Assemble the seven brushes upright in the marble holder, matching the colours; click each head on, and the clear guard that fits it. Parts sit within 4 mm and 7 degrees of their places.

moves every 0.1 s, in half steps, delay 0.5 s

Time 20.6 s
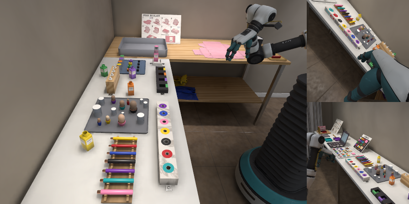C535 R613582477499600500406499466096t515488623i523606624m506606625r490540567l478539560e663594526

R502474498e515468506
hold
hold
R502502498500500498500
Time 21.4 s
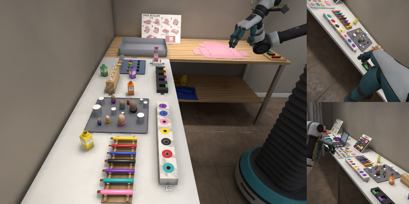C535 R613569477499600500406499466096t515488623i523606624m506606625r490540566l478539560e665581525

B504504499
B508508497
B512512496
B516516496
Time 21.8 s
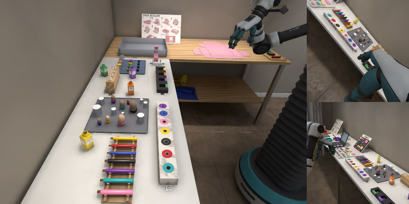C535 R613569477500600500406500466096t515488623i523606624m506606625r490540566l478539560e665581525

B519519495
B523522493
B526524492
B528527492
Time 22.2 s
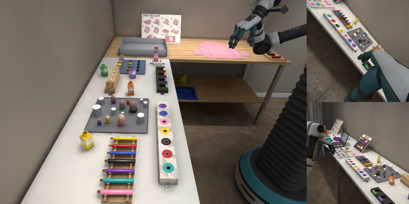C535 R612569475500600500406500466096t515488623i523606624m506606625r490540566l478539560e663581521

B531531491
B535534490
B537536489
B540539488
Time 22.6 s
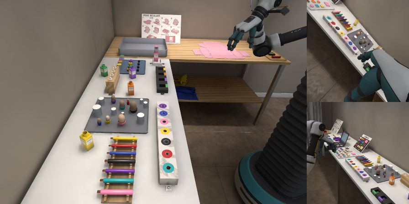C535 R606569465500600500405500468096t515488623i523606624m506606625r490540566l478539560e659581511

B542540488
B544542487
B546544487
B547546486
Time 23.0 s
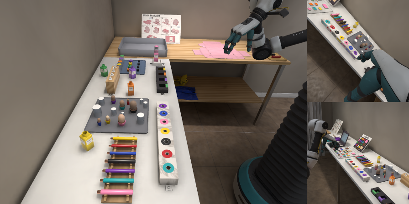C535 R598569452500600500404500471096t515488623i523606624m506606625r490540566l478539560e651581495

B548547486
B551549485
B551549485
B552549485
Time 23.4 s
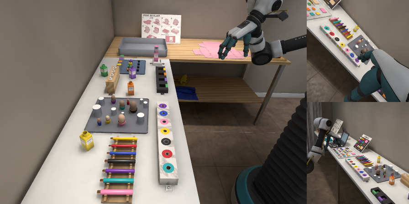C535 R586569434500600500403500475096t515488623i523606624m506606625r490540566l478539560e640581475

B552550485
B551550485
B552550485
B552549485
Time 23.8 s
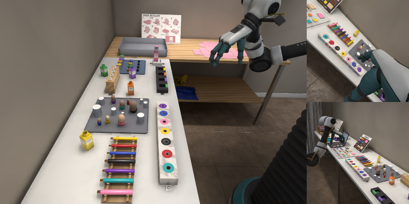C535 R571569414500600500402500479096t515488623i523606624m506606625r490540566l478539560e627581452

B552549485
B551549485
B548547486
B547546486
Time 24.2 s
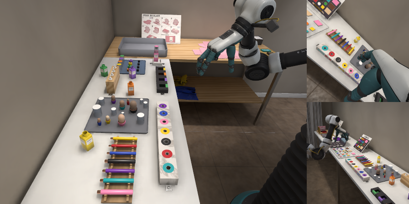C535 R555569394500600500401500483096t515488623i523606624m506606625r490540566l478539560e613581430

B545544487
B543541488
B541539488
B539538488
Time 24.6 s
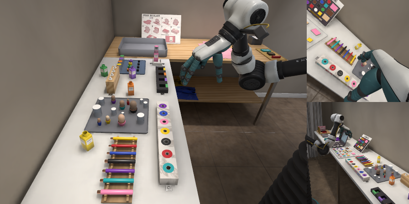C535 R537569375500600500401500488096t515488623i523606624m506606625r490540566l478539560e598581409

B537536489
B534533490
B530529491
B528527492
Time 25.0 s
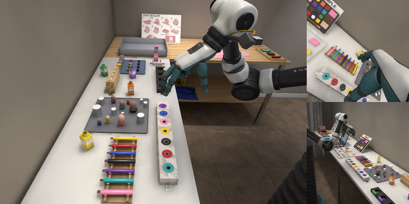C535 R522569359500600500400500492096t515488623i523606624m506606625r490540566l478539560e584581391

B524523493
B521520494
B517517495
B514514496
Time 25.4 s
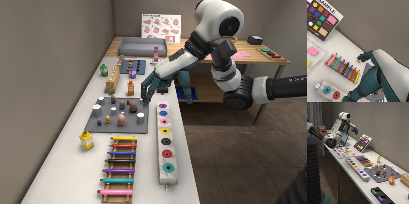C535 R509569347500600500400500495096t515488623i523606624m506606625r490540566l478539560e573581377

B510510497
B507507498
hold
hold
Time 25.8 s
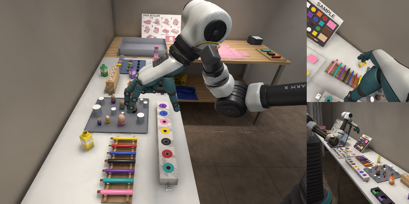C535 R500569340500600500400500497096t515488623i523606624m506606625r490540566l478539560e565581369

hold
hold
hold
hold
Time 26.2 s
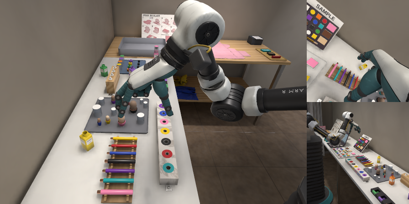C535 R497569336500600500400500498096t515488623i523606624m506606625r490540566l478539560e563581366

B500496500
B501486500
B501473499
R502500512 B501464499
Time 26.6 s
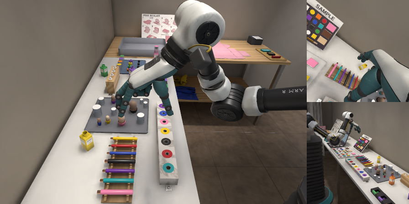C535 R497569337500600500400500498096t515488623i523606624m506606625r490540566l478539560e562581365

B501459499
B502458499
B502463499
B501473499
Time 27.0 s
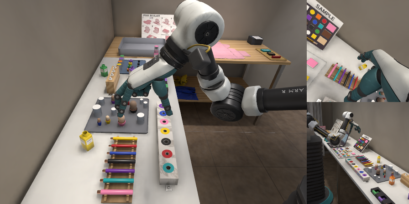C535 R497569339500600501400500498096t515488623i523606624m506606625r490540566l478539560e562581372

B500485500
hold
hold
hold
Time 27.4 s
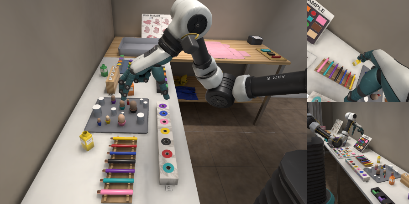C535 R496570360500600500400500499096t515488623i523606624m506606625r490540566l478539560e562581390

hold
hold
hold
hold
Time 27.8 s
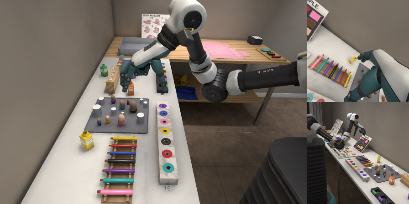C535 R496569364500600500400500498096t515488623i523606624m506606625r490540566l478539560e561581392

hold
hold
hold
hold
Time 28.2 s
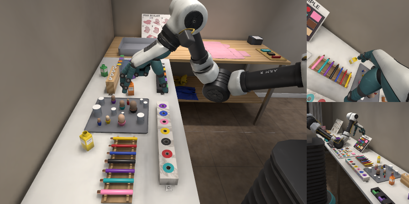C535 R496569365500600500400500499096t515488623i523606624m506606625r490540566l478539560e562581393

B500503500
B501515500
B501531500
B501543500
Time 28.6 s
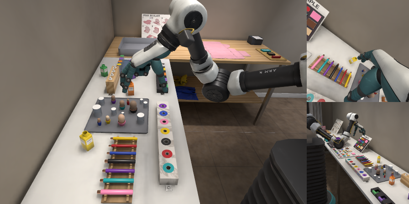C535 R496569364500600500400500499096t515488623i523606624m506606625r490540566l478539560e561581393

B501548500
B502544500
B502531500
B501513500
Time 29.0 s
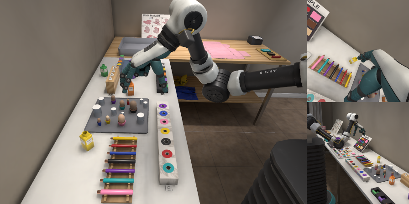C535 R496570363500600499400500499096t515488623i523606624m506606625r490540566l478539560e561581386

hold
hold
hold
hold
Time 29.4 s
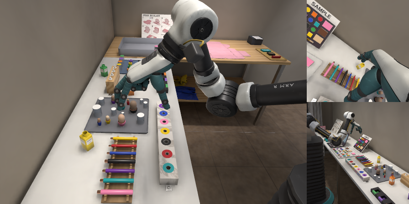C535 R496568338500600501400500498096t515488623i523606624m506606625r490540566l478539560e561581368

hold
hold
hold
hold
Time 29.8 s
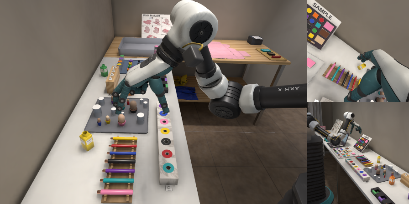C535 R496570342500600500400500499096t515488623i523606624m506606625r490540566l478539560e561581369

hold
hold
R503494494498498500500t500504501i500494501m500495500
R505492493494496497500t500512501i500485501m500488500
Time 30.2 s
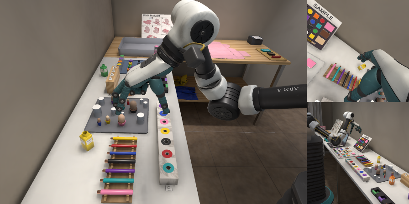C535 R495569338500600500400500498096t515488623i523606624m506606625r490540566l478539560e560581368

R507492495492494497500t500512501i500486501m500488500
R509490495492492497500t500513500i501489500m500488500
R513486494487488494500t500512500i501489500m500488500
R517480493479484491500t500513500i500489500m500488500
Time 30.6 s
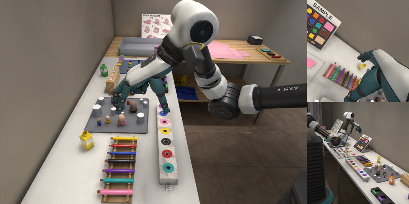C535 R496569340500600500400500498096t515488623i523605624m506606625r490540566l478539560e561581368

R522474491474482488500t500513500i500489500m500488500
R526468492470480487500t500511500i500488500m500488500
R528464492469478489500t500510500i500487500m500488500
R530464493467478489500t500509500i500494500m500489500
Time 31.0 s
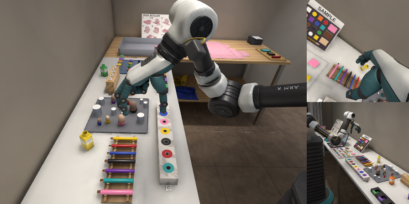C535 R497568339503600495400502493071t515503624i524588626m506591625r490540566l478539560e561579370

R530466493467480489500t500508500i500495500m500495500
R529468495467480489500t500503500m500496500
R529470495469478489500m500499500
R529472495469478489500t500505499i499496499m500496499r500500499l501500499
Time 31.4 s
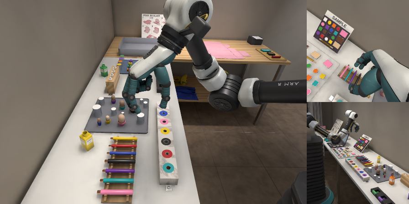C535 R501564337512597479402508481044t515517624i524575626m506577625r490540566l478539560e562576373

R530474493469478489500t500502500i500500499m500499500r499500500l501500500
R530474493467478489500i500501500r499500500
R529474495467478489500m500501500r500500501
R531474497467478489500r501500500
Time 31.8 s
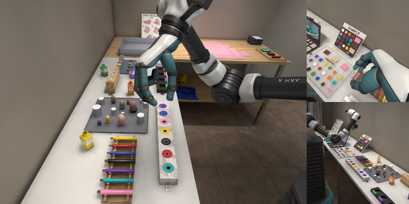C535 R508556335525587459408509463025t515526625i524566626m506566626r490540566l478539560e564573377

R531476499467478489500
R529476499469478489500
R527476498469478489500
R527476498467478491500
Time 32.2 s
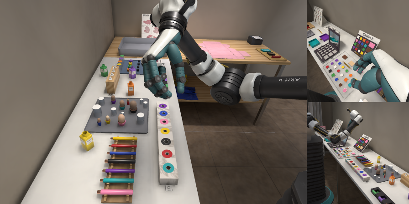C535 R514551334539574445416506447022t515528624i524565625m506565625r490540566l479539560e564574377

R526478500467478491500
R526480502467478491500
R524480502469478491500
R524482502469476491500
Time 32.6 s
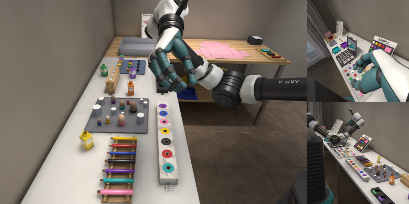C535 R520546334554557438425499434022t515528625i524566626m506565625r491540566l479539560e564576376

R522482502469476491500
R522484503469476491500
R519484505469478491500
R519486507469478491500
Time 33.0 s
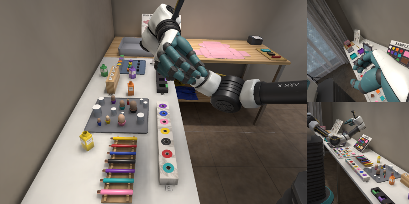C535 R525541335567538436436487425022t515528625i524566626m506565625r491540566l479539560e564580372

R517488507467476491500
R515488506469476493500
R513490508469476493500
R513492510471474493500
